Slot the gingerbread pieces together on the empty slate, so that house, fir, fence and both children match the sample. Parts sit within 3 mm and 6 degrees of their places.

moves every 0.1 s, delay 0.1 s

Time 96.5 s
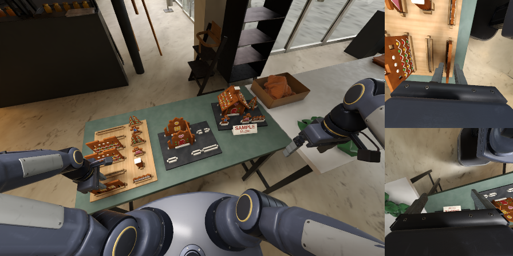C554 R586607304500600500401500488110e561535231 L402657292500600500532500405026e416533253

L500517499
L500514499
L500508500501499500474
L500503500
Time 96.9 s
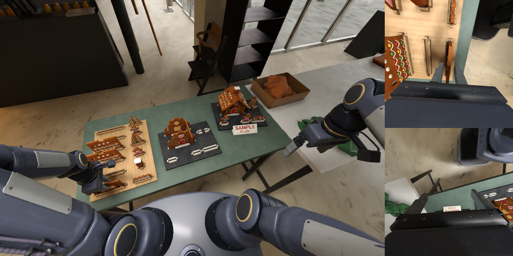C554 R586607304500600500401500488110e561535231 L402663292500600500532500405026e417534263

L500501500500500500500
hold
hold
hold
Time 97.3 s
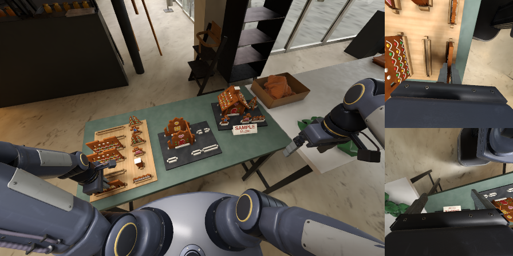C554 R586607304500600500401500488110e561535231 L402664292500600500533500405007e416534264

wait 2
L500494500
L500487500
L500478499500503500500
L501471500500505500500
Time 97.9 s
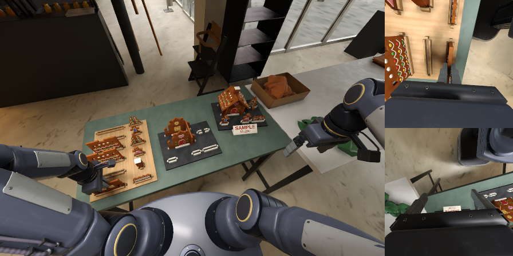C554 R586607304500600500401500488110e561535231 L402662292500600500533500405007e417533260

L503471502500508500500
L507475507500512500500
L515480515500515500500
L523483523500518500500
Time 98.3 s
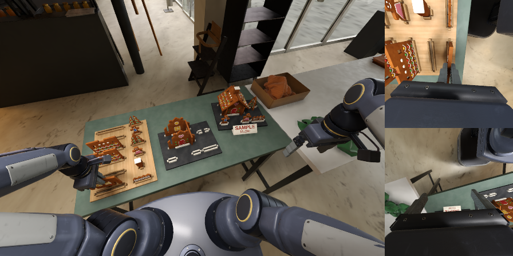C554 R586607304500600500401500488110e561535231 L404651294500600500521500402007e415533244

L529485528500519500500
L530488530500519500500
L531488531500519500500
L531489530500518499500
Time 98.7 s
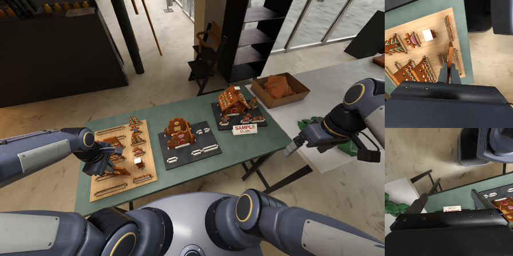C554 R586607304500600500401500488110e561535231 L415644305499600500494500400007e416533248

L531489531500518499500
L531489531500518500500
L532488532501519500500
L531489531501519499500
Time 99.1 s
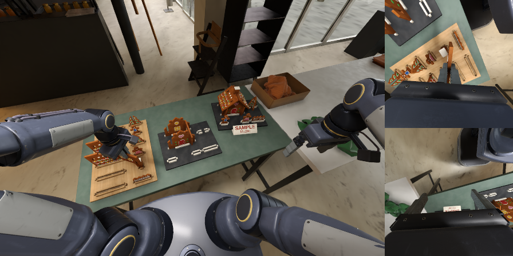C554 R586607304500600500401500488110e561535231 L428640318500600499468499405007e422532258

L531489530500519499500
L530489530500519500500
L531488531500519500500
L532488531501519500500
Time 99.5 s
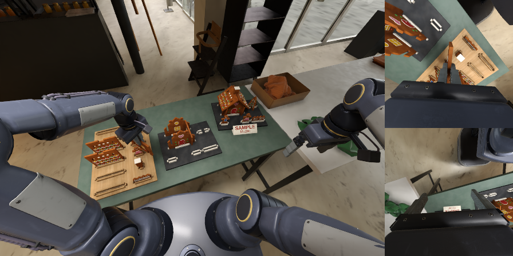C554 R586607304500600500401500488110e561535231 L441635331500600500443500418007e428532268

L531488531501519500500
L530489530500518500500
L529491529500518499500
L528494528500518499500
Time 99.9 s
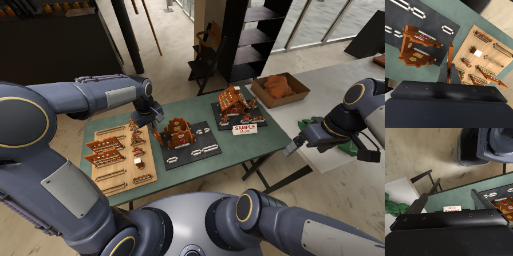C554 R586607304500600500401500488110e561535231 L454630345499600500423499436007e435534279

L522499523501517500500
L517505516501515500500
L510512508501513500500
L503518503500510500500
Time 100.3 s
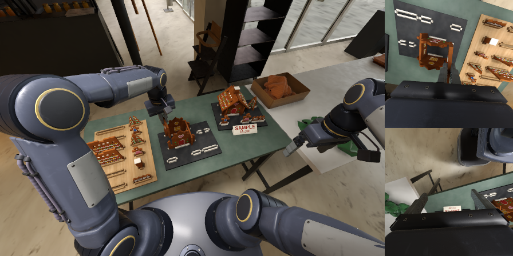C554 R586607304500600500401500488110e561535231 L464630355500600500410500457007e440538288

L499516500500506500500
L499512499
L500505498
hold
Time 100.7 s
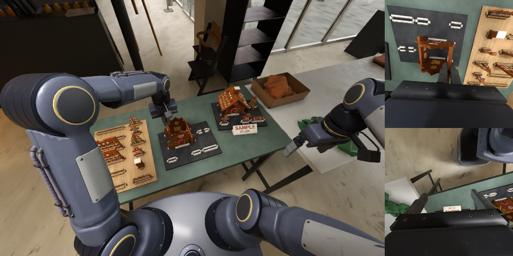C554 R586607304500600500401500488110e561535231 L465637356500600500406500467007e441541291

L499499499
hold
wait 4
L499499498
hold
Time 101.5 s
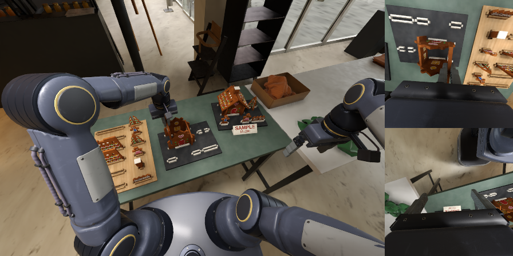C554 R586607304500600500401500488110e561535231 L465637356500600500406500466007e441541292

L499499498
hold
hold
L500503499
L500508499500501499500
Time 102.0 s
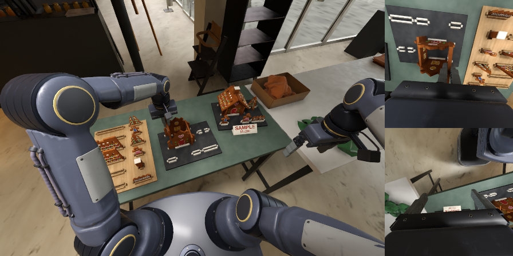C554 R586607304500600500401500488110e561535231 L465637356500600500406500466007e441541291

L499513499
L499515499
L499518498
L500520498
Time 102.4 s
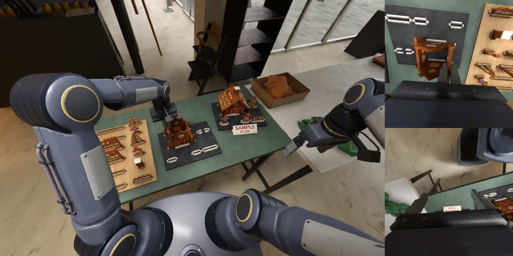C554 R586607304500600500401500488110e561535231 L465643356501600500405500467007e441542294

L500522499
L499523499
L499523499
L499523499
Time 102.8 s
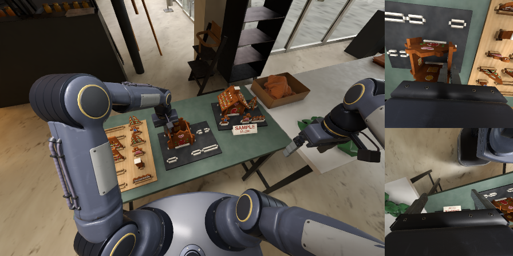C554 R586607304500600500401500488110e561535231 L465653356500600500405500467007e442545298

L499523499
L499521499
L500516498
L500510498
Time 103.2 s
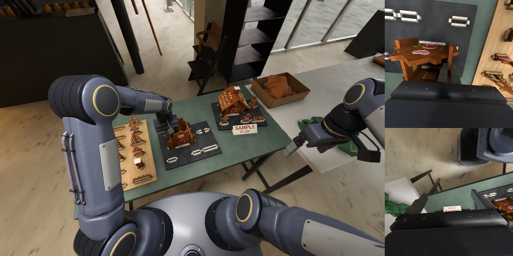C554 R586607304500600500401500488110e561535231 L465662356501600500405500467007e444549303

L499504499
hold
hold
L499500499500500500515
hold
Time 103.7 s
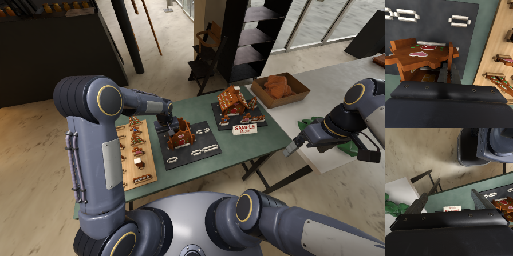C554 R586607304500600500401500488110e561535231 L465664356500600500405500467007e445550304

hold
hold
hold
hold
L500496499
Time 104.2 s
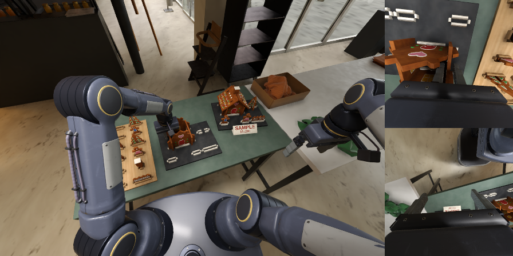C554 R586607304500600500401500488110e561535231 L464665356500600500405500467022e445550304

L500490499
L500481499500501500504
L500473499500503500500
L498470498500507500500
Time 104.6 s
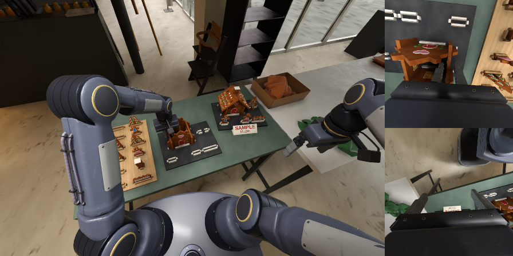C554 R586607304500600500401500488110e561535231 L465659355500600500405500468026e444548302

L493474496500511500500
L484480493500514500500
L473484489500517500500
L465487486500519500500
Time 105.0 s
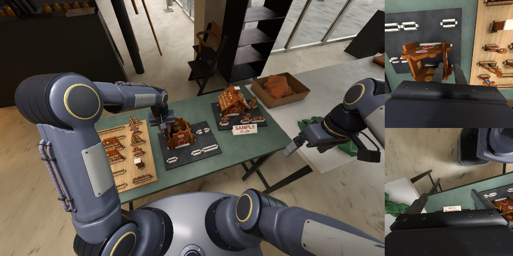C554 R586607304500600500401500488110e561535231 L460649354500600500401500485026e439544296

L460490484500519500500
L459493483500519500500
L457494483500519500500
L458493483500519500500
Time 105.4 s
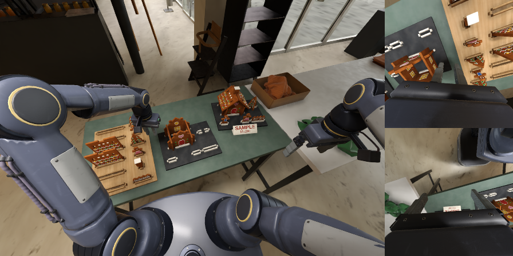C554 R586607304500600500401500488110e561535231 L444646347500600500401500513026e428540288

L457493482500520500500
L457493482500520500500
L458494483500519501500
L458494483500519501500
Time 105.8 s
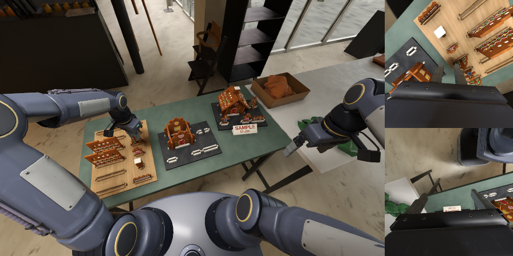C554 R586607304500600500401500488110e561535231 L426643340501600500409501540026e418538279

L458494483500520500500
L457493482500520500500
L459493483500519500500
L458494483500520501500
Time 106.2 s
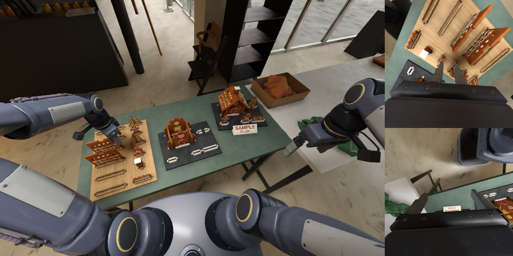C554 R586607304500600500401500488110e561535231 L408640333501600500424500564026e412537270

L458495483500520501500
L459496484500519500500
L462498485500519500500
L469502488500518501500
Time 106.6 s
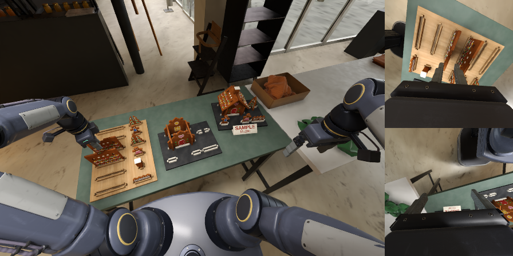C554 R586607304500600500401500488110e561535231 L391639327501600500445500583026e409537264

L479508491500515501500
L488514494500512500500
L496518497500510500500
L499518499500507500500
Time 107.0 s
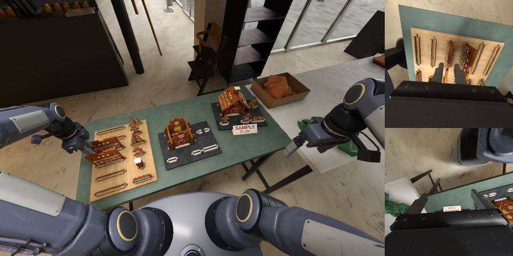C554 R586607304500600500401500488110e561535231 L383643323500600500463500593026e406538264

L501514499
L500507500
L500502500
L500500500
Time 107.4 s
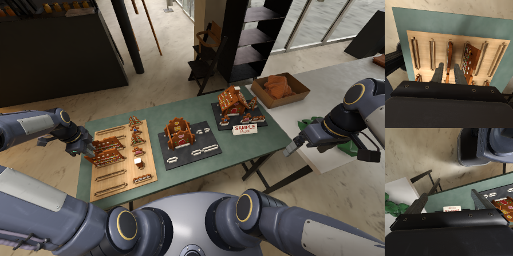C554 R586607304500600500401500488110e561535231 L383648323500600500467500595026e405540267

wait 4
L501499499
hold
hold
hold
L501504500
L501509500
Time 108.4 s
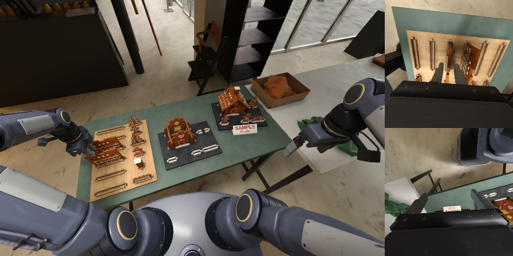C554 R586607304500600500401500488110e561535231 L383648324500600500467500594026e405540267

L501514499
L501517499
L501514499
L500508499501500501474
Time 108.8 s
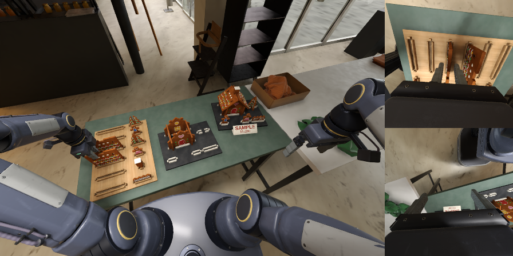C554 R586607304500600500401500488110e561535231 L383655324500600500467500595026e403542270

L500503499
L501501499
hold
hold
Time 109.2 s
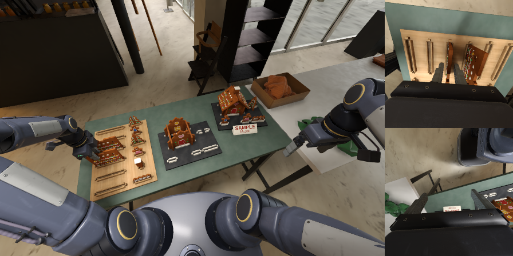C554 R586607304500600500401500488110e561535231 L383656324499600501467499595018e403542271

hold
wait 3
L500494500
L500486500
L500475499500498499500
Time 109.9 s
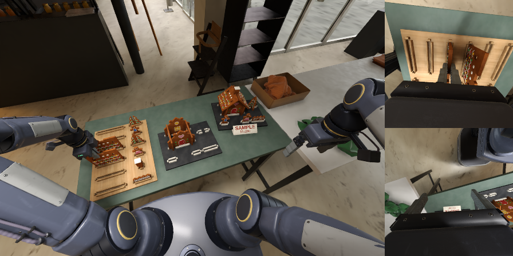C554 R586607304500600500401500488110e561535231 L383656324499600500467499595008e403542271

L502468500501496497500
L509469503501493496500
L518473505501490495500
L531478510501486493500
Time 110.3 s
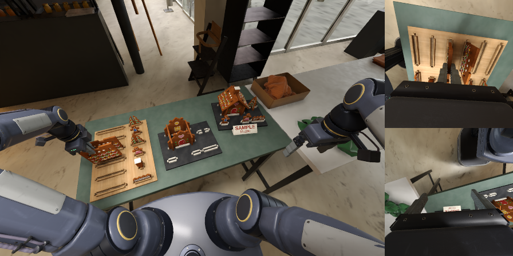C554 R586607304500600500401500488110e561535231 L385644324503600501462500592008e406539265

L542480514501484492500
L549482517501483491500
L553483518501483491500
L553484518500483490500
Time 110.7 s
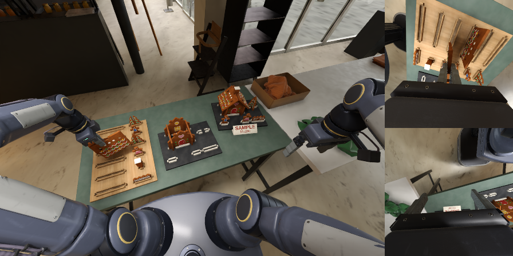C554 R586607304500600500401500488110e561535231 L401636330513599505443503582008e409537262

L553484518500484490500
L553485518499484490500
L554484518498484490500
L553484518498484490500
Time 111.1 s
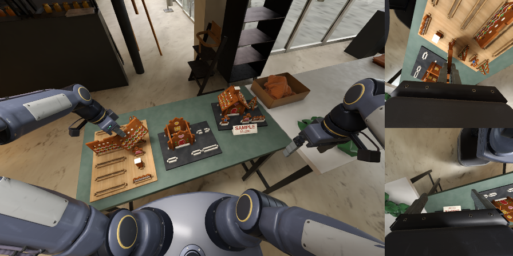C554 R586607304500600500401500488110e561535231 L423629338524597509426513566008e411536264

L551484517498484490500
L552484517498484490500
L552484517497485490500
L552483518496485489500
